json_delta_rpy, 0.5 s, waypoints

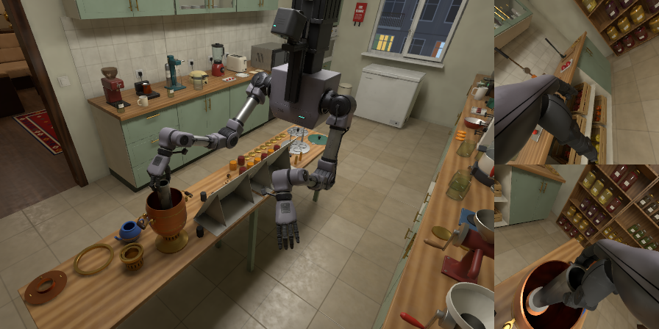R 693 -259 367, 0 -1 -100, 96 27 0, 47, tips 16 14 124, 23 76 125, 5 77 125, -12 43 55, -28 40 51. L 539 287 319, 4 25 -97, -83 -53 -17, 96, tips 15 12 123, 26 -105 124, 5 -106 125, -16 -106 122, -40 -102 103. Base. Camera 1188 607 1117, -65 -52 -55, -64 77 4

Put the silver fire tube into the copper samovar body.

{"right": {"position": {"x": 0.8, "y": -0.7, "z": -3.0}, "rotation": {"roll": -0.1, "pitch": -0.2, "yaw": 0.0}, "grip": 0.34, "thumb": {"thumb_x": 1.0, "thumb_y": 30.0, "thumb_z": -7.0}, "index": {"index_x": -0.9, "index_y": -16.0, "index_z": -3.2}, "middle": {"middle_x": 0.0, "middle_y": -13.9, "middle_z": -4.0}, "ring": {"ring_x": 0.1, "ring_y": 0.1, "ring_z": 0.0}, "little": {"little_x": 0.2, "little_y": 0.1, "little_z": 0.0}}, "left": {"position": {"x": 0.6, "y": -0.4, "z": 0.2}, "rotation": {"roll": -0.2, "pitch": -0.1, "yaw": -0.1}}, "base": {"forward": 0.2, "left": 0.0, "turn_left": 0.0}}
